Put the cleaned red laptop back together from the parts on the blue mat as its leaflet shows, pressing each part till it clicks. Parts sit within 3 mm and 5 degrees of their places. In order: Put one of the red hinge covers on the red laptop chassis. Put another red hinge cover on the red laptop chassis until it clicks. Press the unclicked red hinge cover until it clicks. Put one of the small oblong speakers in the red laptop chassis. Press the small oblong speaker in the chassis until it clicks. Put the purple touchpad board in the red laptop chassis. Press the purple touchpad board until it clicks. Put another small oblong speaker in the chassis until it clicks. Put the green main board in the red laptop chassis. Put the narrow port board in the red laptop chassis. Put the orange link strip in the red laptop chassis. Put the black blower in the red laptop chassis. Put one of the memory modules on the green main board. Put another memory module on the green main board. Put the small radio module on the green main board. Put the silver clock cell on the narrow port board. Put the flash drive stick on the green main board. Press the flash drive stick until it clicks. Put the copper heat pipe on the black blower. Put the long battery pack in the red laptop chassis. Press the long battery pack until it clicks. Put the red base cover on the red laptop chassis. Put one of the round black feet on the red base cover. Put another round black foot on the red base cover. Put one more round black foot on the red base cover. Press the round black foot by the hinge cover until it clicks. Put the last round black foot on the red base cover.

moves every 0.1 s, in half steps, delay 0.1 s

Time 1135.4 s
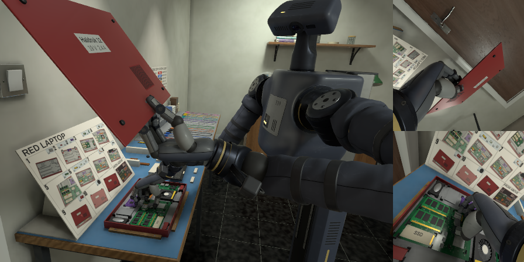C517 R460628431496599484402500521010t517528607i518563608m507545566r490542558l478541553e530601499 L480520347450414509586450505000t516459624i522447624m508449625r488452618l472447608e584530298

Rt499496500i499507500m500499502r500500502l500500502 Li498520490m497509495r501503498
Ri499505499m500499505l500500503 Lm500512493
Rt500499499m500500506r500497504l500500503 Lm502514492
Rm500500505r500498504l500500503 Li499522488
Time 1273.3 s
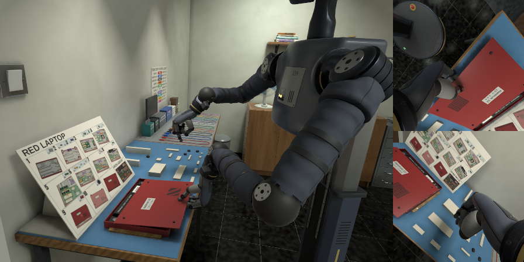C517 R487587501500600500400500491000t521544581i517548624m506544574r490540567l478539560e564544566 L492621433419553525453416527000t515460624i521446625m505450626r487449620l473444609e543570357

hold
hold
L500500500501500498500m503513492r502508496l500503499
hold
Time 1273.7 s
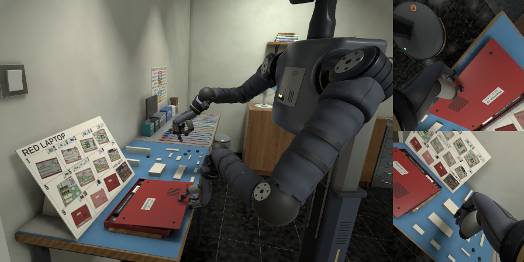C517 R487587501500600500400500491000t521544581i517548624m506544574r490540567l478539560e564544566 L492621433418552525454415526000t514460624i521446625m502450625r487449620l473444609e543570356

hold
hold
L500504500498500496500t500475488i499514494m502508495r500505497l500502500
Lt500495498i500503499m500501499r500501500l500501500
Lt500501500i500499500m499499500r500499500l500499500
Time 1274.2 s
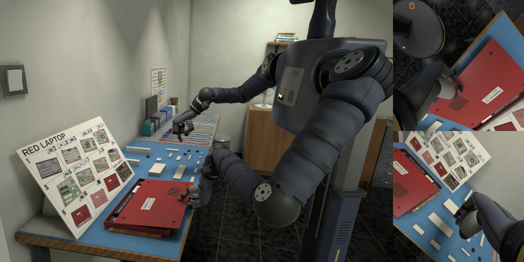C517 R487587501500600500400500492000t521544581i517548624m506544574r490540567l478539560e564544566 L492621433418551525455414526000t514461624i520446625m504450626r488449620l472444609e544570356

Lt500502500i500498500m499497500r500497500l500497500
Lt500503500i500498500m500497500r500496500
Lt500505500i500495500m500491500r500494500l500494500
Lt500509500i500491499m500489499r500491501l500493500
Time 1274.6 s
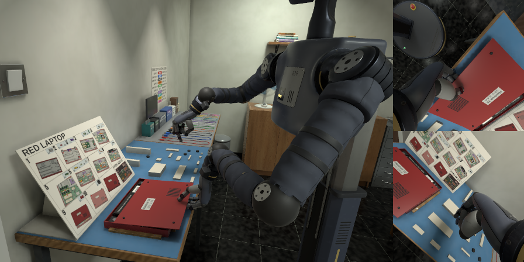C517 R487587501500600500400500492000t521544581i517548624m506544574r490540567l478539560e564544566 L492622433419552525454415526005t515464624i521442625m503446626r488445621l472441609e543570357

L500498500t500506501i500490500l500493500
Lm501496500
Li500500501r500498500
Lt500499500i500504500
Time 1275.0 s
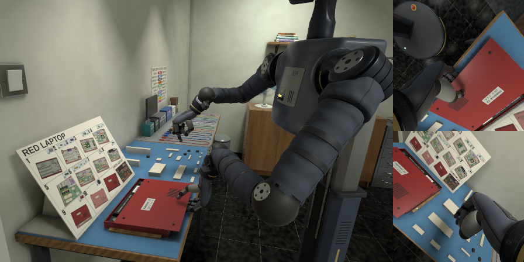C517 R487587501500600500400500492000t521544581i517548624m506544574r490540567l478539560e564544566 L492621433419553525453415526022t515471625i521432625m504436625r488437622l473434609e543570357

hold
L506500499498502499500
L521502496496502495500
L533502493
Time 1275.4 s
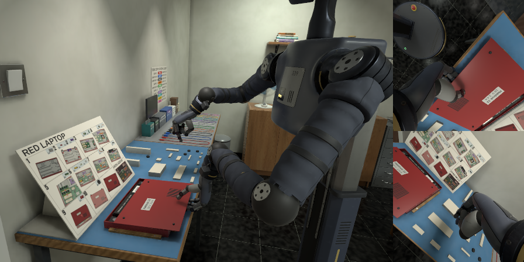C517 R487587501500600500400500492000t521544581i517548624m506544574r490540567l478539560e564544566 L493621433419554525453416527019t515470624i521436625m504436625r488436622l473433609e543570356

L539500492500500497500
L533498493501498498500
L522496494504494498500
L512496494504490498500
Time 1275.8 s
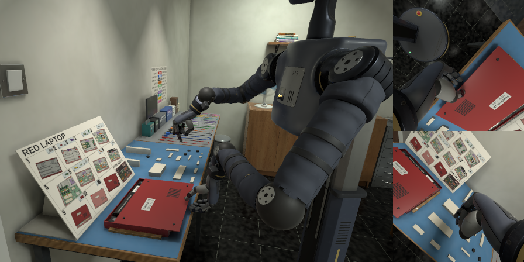C517 R487587501500600500400500491000t521544581i517548624m506544574r490540567l478539560e564544566 L501621432420555525451417527019t515470624i521436625m504436625r488436622l473433609e546571354

L504496495504488495500
L498496496504486495500
L497494498505488496500
L500494497505488496500
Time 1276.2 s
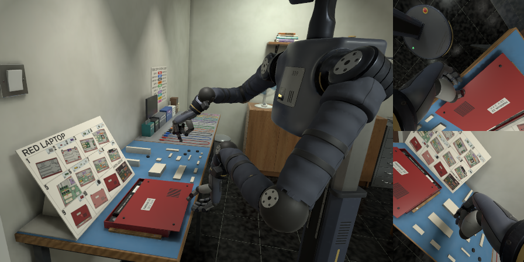C517 R487587501500600500400500492000t521544581i517548624m506544574r490540567l478539560e564544566 L501621430420557519446418519019t515470624i521436625m504436625r488436622l473433609e547572354

L499496494505488496500
L500496497504488498500
L498496499502490497500
L498496499
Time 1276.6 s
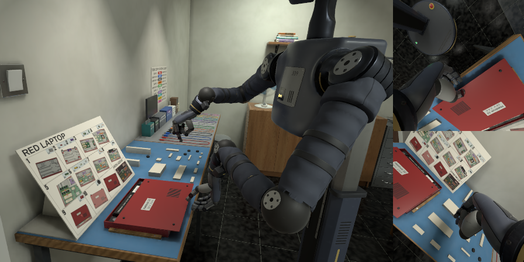C517 R487587501500600500400500492000t521544581i517548624m506544574r490540567l478539560e564544566 L501620429420558514443419511019t515470624i521436625m504436625r488436622l473433609e548572355

L498498499500498500500
hold
hold
L490500500501498498500
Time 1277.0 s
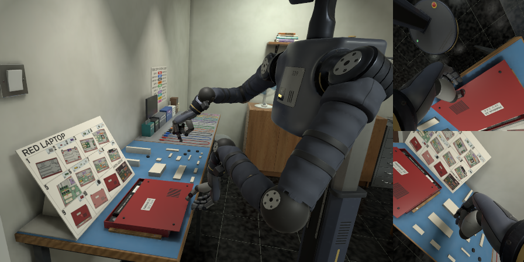C517 R487587501500600500400500492000t521544581i517548624m506544574r490540567l478539560e564544566 L501619429420559513442419510019t515470624i521436625m504436625r488436622l473433609e548572355

L479500501501496498500
L475500503
L478500506
L481500505500502500500
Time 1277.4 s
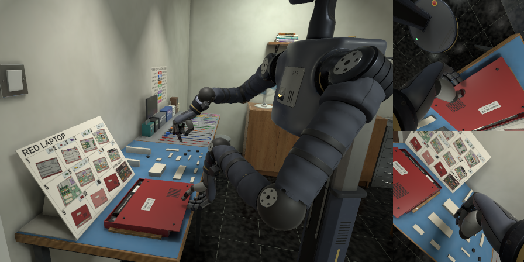C517 R487587501500600500400500492000t521544581i517548624m506544574r490540567l478539560e564544566 L496619430420559512442419508019t515470624i521436625m504436625r488436622l473433609e546572357

L482500504
L482498504502502501500
L482498504
L485496503
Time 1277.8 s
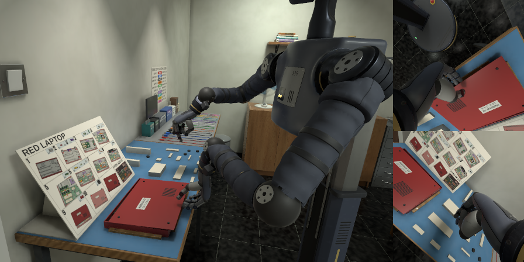C517 R487587501500600500400500492000t521544581i517548624m506544574r490540567l478539560e564544566 L493619431420559513442419509019t515470624i521436625m504436626r488436622l473433609e544571357

L490494503
L494490501
L497484500
L501480498
